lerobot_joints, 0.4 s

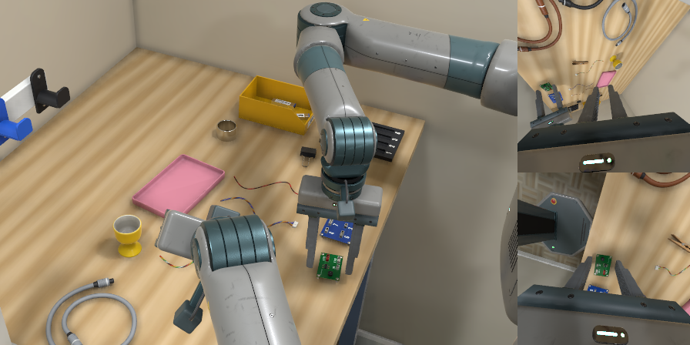R joints 88 18 -90 130 -92 90 19, 395 -12 33, 0 0 -100, 100 5 0, 56. L joints 98 66 -84 126 99 -49 -26, 568 179 221, 39 -65 -65, 92 20 35, 22. Torso joints 690. Camera 339 811 886, 17 -76 -63, -97 -26 4
{"right_j1.pos": 88.2, "right_j2.pos": 17.7, "right_j3.pos": -90.4, "right_j4.pos": 129.9, "right_j5.pos": -92.2, "right_j6.pos": 90.2, "right_j7.pos": 19.3, "right_grip.pos": 44, "left_j1.pos": 97.5, "left_j2.pos": 66.1, "left_j3.pos": -84.1, "left_j4.pos": 125.6, "left_j5.pos": 98.7, "left_j6.pos": -49.0, "left_j7.pos": -25.8, "left_grip.pos": 17, "t1.pos": 690.4}

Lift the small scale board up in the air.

{"right_j1.pos": 87.3, "right_j2.pos": 16.9, "right_j3.pos": -91.5, "right_j4.pos": 129.6, "right_j5.pos": -93.9, "right_j6.pos": 90.1, "right_j7.pos": 19.3, "right_grip.pos": 44, "left_j1.pos": 97.5, "left_j2.pos": 66.1, "left_j3.pos": -84.1, "left_j4.pos": 125.6, "left_j5.pos": 98.7, "left_j6.pos": -49.0, "left_j7.pos": -25.7, "left_grip.pos": 17, "t1.pos": 690.3}
